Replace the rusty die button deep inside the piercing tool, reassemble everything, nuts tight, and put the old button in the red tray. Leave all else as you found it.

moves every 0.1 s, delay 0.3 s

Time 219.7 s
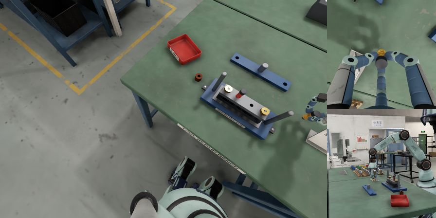C569 R636619290500600499561501579016t500483646i514508646m487507646e576520236

R456482507
R453489508
R452494508
R450497508
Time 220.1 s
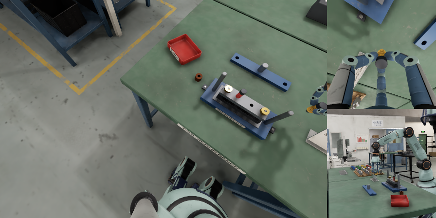C569 R622606292500600499561501579016t500483646i514508646m487507646e566514230

R451499507
R451501508
R454504507500500502500
R464511506
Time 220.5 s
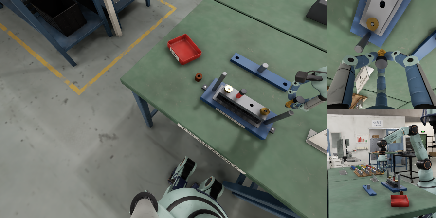C569 R601603295501600499561501579016t500483646i514508646m487507646e558510225

R477517504
R490513502
hold
hold
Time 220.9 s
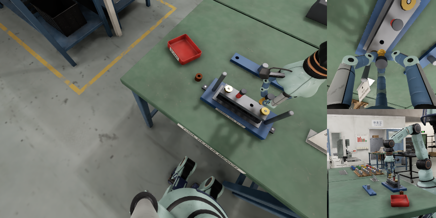C569 R584606298500600499561501579016t500483646i514508646m487507646e555509224

hold
hold
R500500500
R500502499
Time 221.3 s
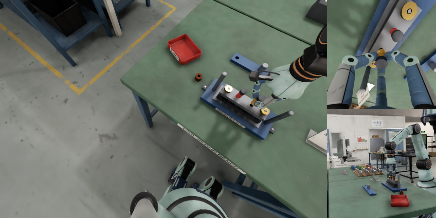C569 R582609298499600499561502579016t500483646i514508646m487507646e555509225

R500503500
R501503501
R500503501
R498502501t500508496i491494495m511496494
R498501499
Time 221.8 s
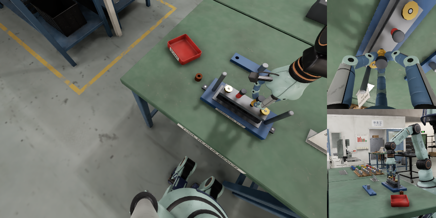C569 R582610298499600499561502579016t500483646i514508646m487507646e555509225

R499501497
R501501497
R503500499i489495495m510494495
R503500501
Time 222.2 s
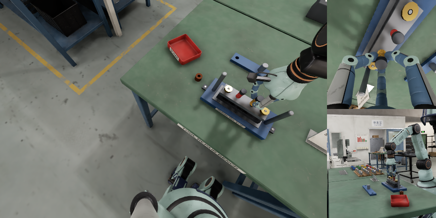C569 R581611298499600499561502579016t500484646i515508646m488508646e556509225

R501501503
R499501503
R496501502
R496501499
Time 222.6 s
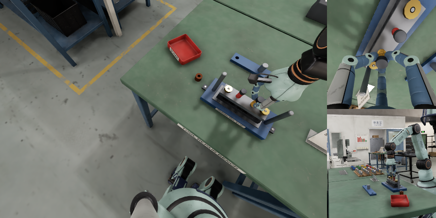C569 R582611298499600499561502579016t500484646i515508646m488508646e556509225

R498501496
R502500496
R504500497
R502501500
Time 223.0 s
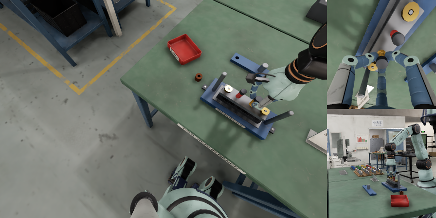C569 R581612298499600499561502579016t500484646i515508646m487508646e556509225

R499502503
R499502503
R500502501
hold
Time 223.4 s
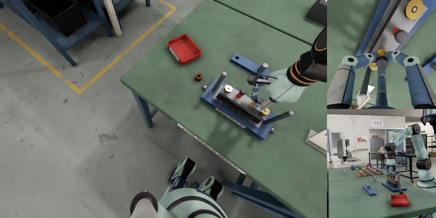C569 R582612298499600499561502579016t500484646i515508646m487508646e556509225

hold
hold
R500501500t500503499i495497498m505497498
Rt500501500i499500500m501500500
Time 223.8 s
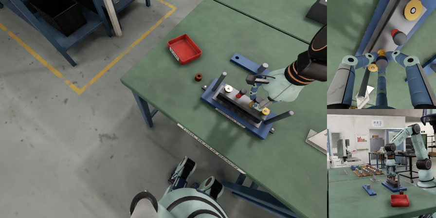C569 R582613298499600499561502579016t500484646i515508646m487508646e556510226

Rt500498500i502501500m498501500
Rt500496500i504502500m496502500
Rt500492500i507504500m492504500
Rt500492500m492504500
Rt500495500m494503500
hold
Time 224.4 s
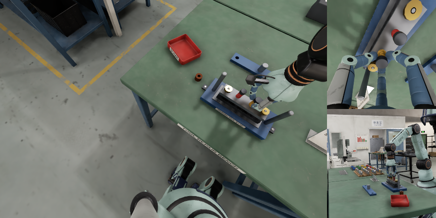C569 R582613298499600499561502579022t500481646i517509647m485509646e556510226

R500491500
R500475500
R501463502
R503458506
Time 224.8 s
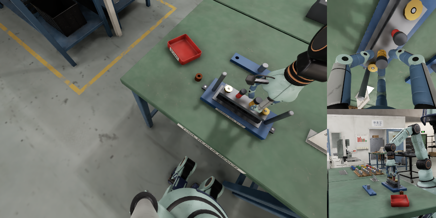C569 R582613298499600499561502579035t500475646i522512647m478513646e556510226

R510467517
R519485533
R526498544
R528502547
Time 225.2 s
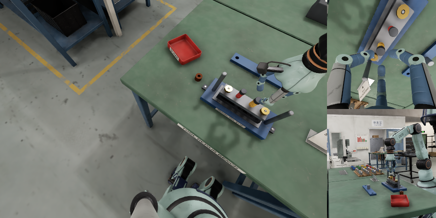C569 R582599300499600499561501579035t500475646i523513647m478513646e554508222

R528503546
R527507545501501499500
R526513545
R525518544
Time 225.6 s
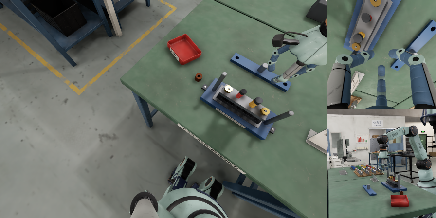C569 R593595319498600498561502579035t500475646i523513647m478513646e563518242

R523526539
R519536532
R513539522
R507537512
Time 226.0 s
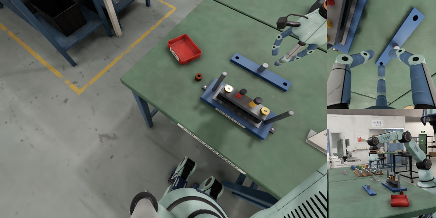C569 R603600336499600498562502579035t500475646i523513647m478513646e569531257

R503526505
R501513501
R500503500
hold
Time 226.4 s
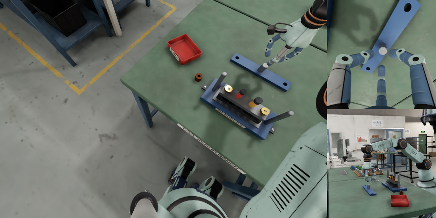C569 R609616346499600499562502579035t500475646i523513647m478513646e574544267

hold
R500510500
R500521500
R501523501
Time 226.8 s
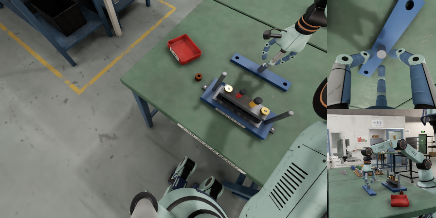C569 R610619346499600499562501579035t500475646i523513647m478513646e575545268

R501518501
R500513500
R500508499
R500504500
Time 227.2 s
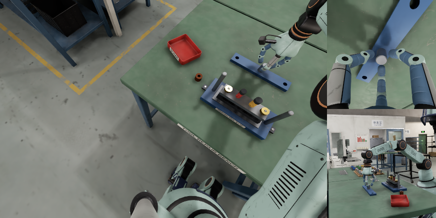C569 R610626347499600499562501579035t500475646i523513647m478513646e575547269

R500501500
hold
Rt500504500i495497499m504498500
hold
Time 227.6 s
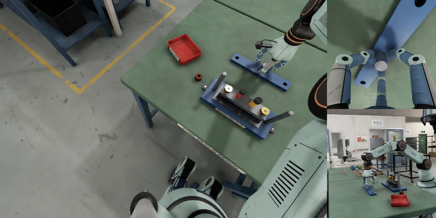C569 R610630347499600499562501579035t500475646i523513647m478513646e575548269

Rt500504500
Rt500504500i496498500m504498500
Rt500504500i496498500m504498500
Rt500504500m504498500
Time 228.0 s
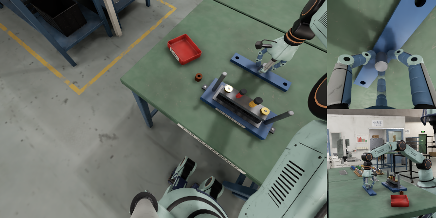C569 R610630346499600499562501579028t500478646i519511646m481511646e575547269

Rt500499500i500501500m504498500
Rt500507497i491495496m508495496
Rt500521489i474485483m525485483
Rt500527485i468481476m531482476
R500499500t500525485m530483477
R500496500i470483477
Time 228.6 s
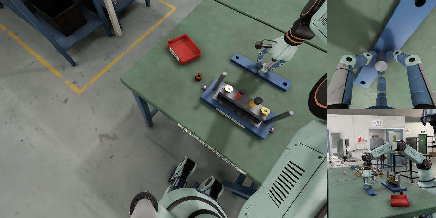C569 R610630346499600499562501579022t500480646i517509647m484509647e575547269

R500492500
R500488500t500527483i467481472m533481473
R500484500t500530480i464479467m536479468
R500486500t500533477i461477462m538478463
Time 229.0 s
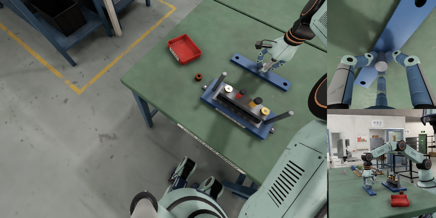C569 R610630346499600499562501579018t500483646i515509646m485509646e575547269

R499486500
hold
R500492499
R500492498
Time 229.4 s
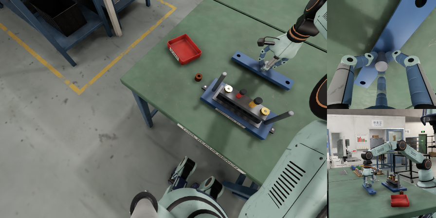C569 R610627346499600499562501579018t500483645i515509646m486509646e575547269

R499479498
R496463495
R491452489
R486450482
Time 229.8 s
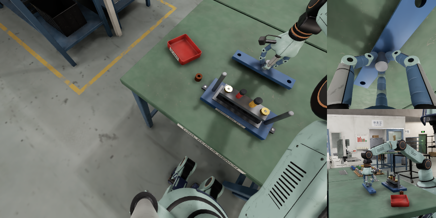C569 R609623346499600499562501579018t500483645i515509646m486509646e575546268

R481454475500499500500
R476459469
R472468464
R471475461
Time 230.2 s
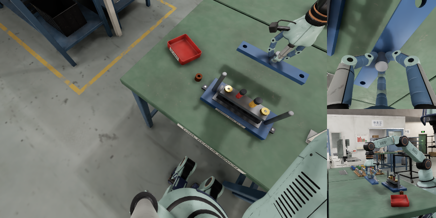C569 R605606341500600499562501579018t500483645i515509646m486509646e572538263

R469481459
R469484459
R468488459500500501500
R468491459
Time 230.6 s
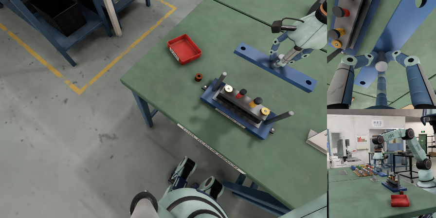C569 R593596325500600500561500579018t500483645i515509646m486509646e564521247

R473495465
R479499474
R489499486
hold
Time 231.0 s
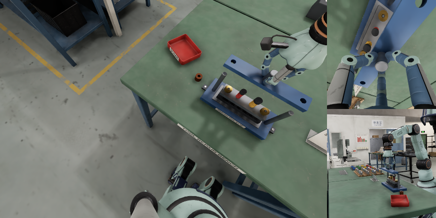C569 R580593308500600500561500579018t500483645i515509646m486509646e556510228

hold
hold
R500498499
R500499499501500500500
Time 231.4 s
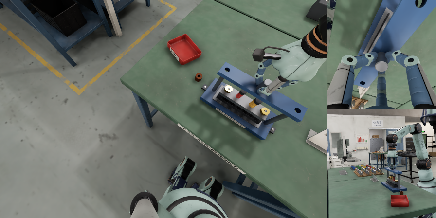C569 R576594302499600500561501579018t500483645i515509646m486509646e553508221

R500500499
R500500499
R500501500
R500502500
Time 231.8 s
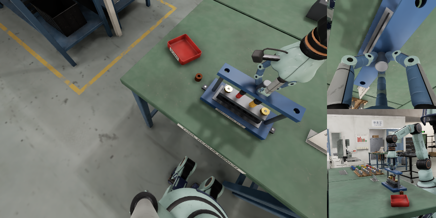C569 R576595302499600500561500579018t500483645i515509646m486509646e553508221

hold
hold
hold
hold
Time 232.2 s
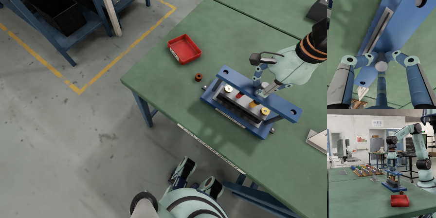C569 R576598302499600500561500579018t500483645i515509646m486509646e554508222

hold
hold
hold
R499495499
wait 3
R500501499
R500508499
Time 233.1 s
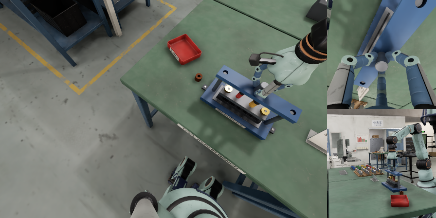C569 R576598302499600500561500579018t500483645i515509646m486509646e554508222

R500507500
R500503500
hold
R500496499
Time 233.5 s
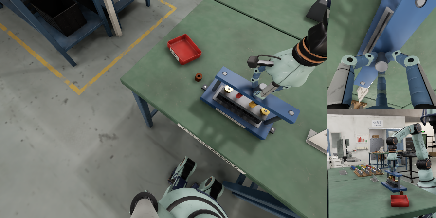C569 R576600302499600500561500579018t500483645i515509646m486509646e554508223

hold
hold
R500500499t500518491i477487485m523487485
Rt500501500i499500500m501500500
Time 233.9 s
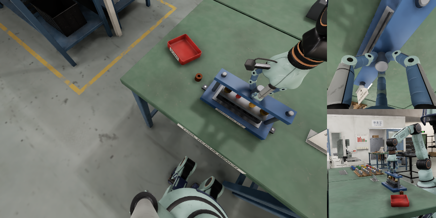C569 R576602302499600500561500579018t500483645i515509646m486509646e554509223

Rt500498500i502501500m498501500
Rt500496500i503502500m497502500
Rt500493500i506503500m494503500
Rt500492500i506503500m493503500
Rt500495500i504502500m495502500
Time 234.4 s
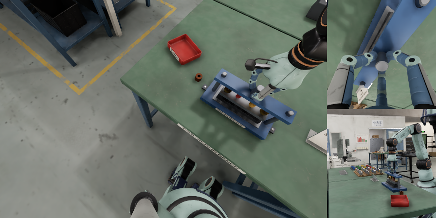C569 R576602302499600501561500579023t500481646i517510647m484510646e554509223

Rt500499500
R500491500t500498500i502501500m498501500
R500475500
R493469505
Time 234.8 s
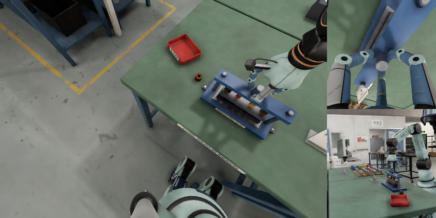C569 R576602302499600500561500579036t500474646i522513647m478513646e554509223

R483473516
R474484526
R467496533t500500501
R464505535
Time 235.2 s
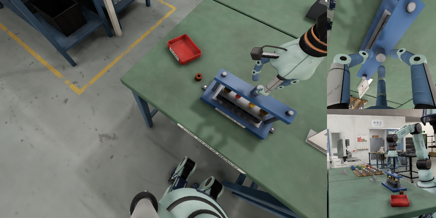C569 R572591306499600501561500579039t500472646i524514647m476514646e553508223

R463509535
R463514535500500500500
R465519534
R468527532500500501500
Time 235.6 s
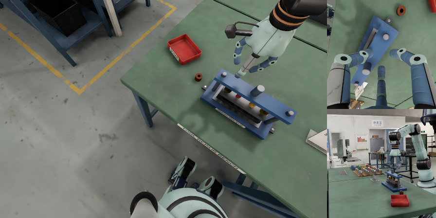C569 R557592320500600500561500579040t500472647i524514647m476514646e552512235

R473535527
R480542520
R488547512
R494546506
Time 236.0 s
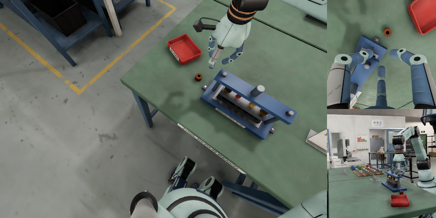C569 R544601332500600499561501579040t500472647i524514647m476514646e549518246

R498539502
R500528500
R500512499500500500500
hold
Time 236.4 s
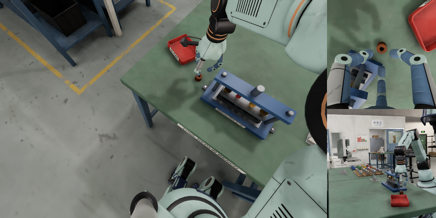C569 R539620337499600499561501579040t500472647i524514647m476514646e547524256

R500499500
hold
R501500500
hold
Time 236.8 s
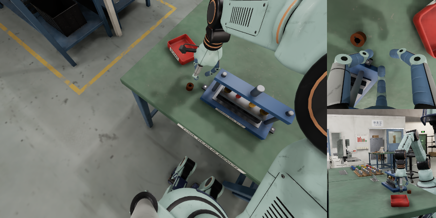C569 R539626337499600499561501579040t500472647i524514647m476514646e547526259

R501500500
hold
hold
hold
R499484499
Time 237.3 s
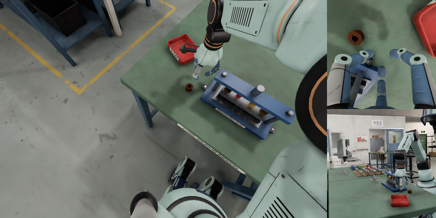C569 R540626337499600499561501579040t500472647i524514647m476514646e547526259

R497468497
R492459491
R485459483
R477473474
R473494470
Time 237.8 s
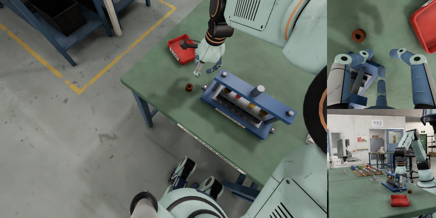C569 R539617336499600499561501579040t500472647i524514647m476514646e547522254

R482521480
R493540493
R498544499
R500535500
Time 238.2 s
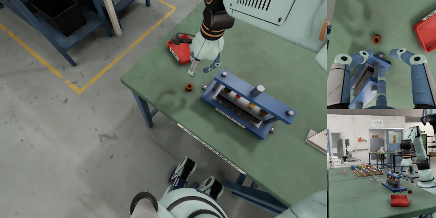C569 R530608326500600499561501579040t500472647i524514647m476514646e545517245

R500519499
R500506499
hold
hold
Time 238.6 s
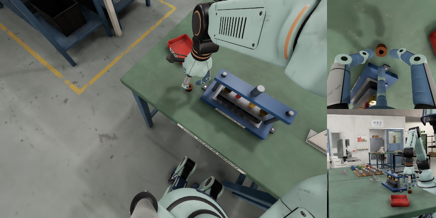C569 R528625324500600499561501579040t500472647i524514647m476514646e544520250

hold
hold
hold
R499500501
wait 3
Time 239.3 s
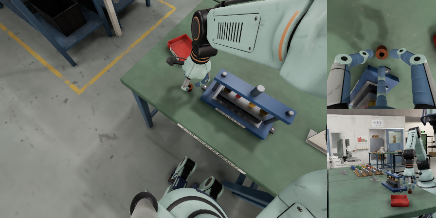C569 R528626324500600499561501579040t500472647i524514647m476514646e544520250

R501508500
R501515500
R500515500
R500510500
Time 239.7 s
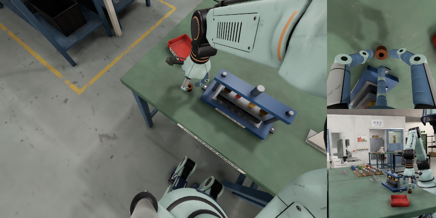C569 R528626324499600499561501579040t500472647i524514647m476514646e544520251

hold
hold
R500500500t500506500i496497500m504498500
hold
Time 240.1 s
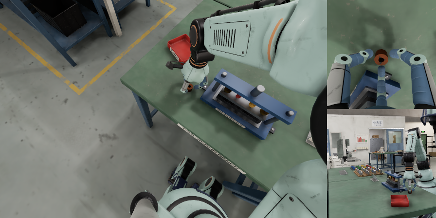C569 R528631324500600499561501579040t500472647i524514647m476514646e544521253

Rt500506500i496497500
Rt500505500i495498500m504498500
Ri496498500m504498500
Rt500502499i498499499m501499500
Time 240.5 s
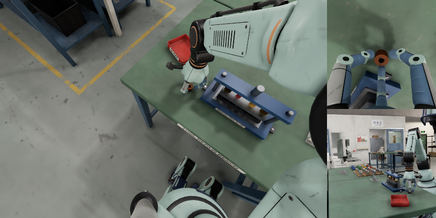C569 R528632324500600499561501579032t500477647i521512647m479512646e544522253

Rt500507497i493496496m507496497
Rt500511494i487492492m513492493
Rt500514493i484490491m516491491
R500497500t500513494i484491492m516491491
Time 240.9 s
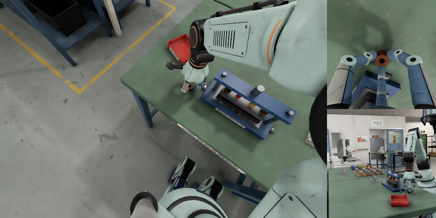C569 R528632324500600499561501579026t500480647i518511647m481511647e544522253

R500495500
R500492500i484491492
R500491500
R500493500
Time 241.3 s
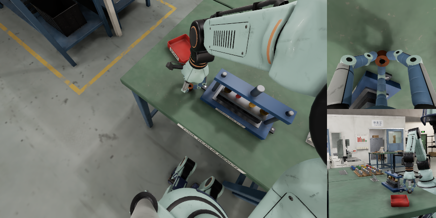C569 R528631324500600499561501579023t500482646i517510645m482510646e544521253

hold
hold
hold
R500486505502500500500
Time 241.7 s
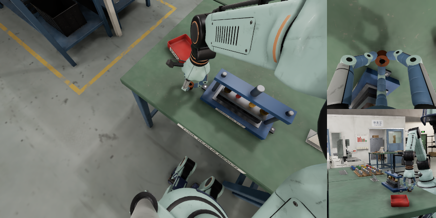C569 R528628324500600499561501579023t500482646i517510646m483510646e544521252

R499473513503500500500
R498472526504500500500
R497480540504500500500
R497490548504500501500
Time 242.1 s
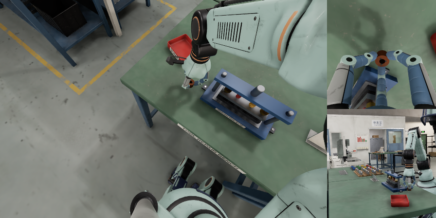C569 R528624326499600501561500579023t500482646i517510646m482510646e544520251

R496496551504500501500
R497499550504500500500
R497500550504500500500
R497500550505500500500
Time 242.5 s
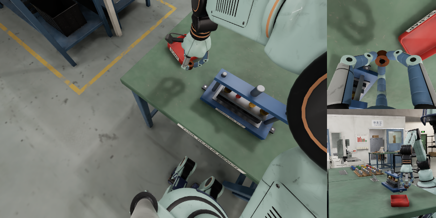C569 R527617344499600506561496579023t500482646i517510646m482510646e543524257

R497500549505500500500
R497500543505500500500
R498500534504500500500
R499500519503500500500
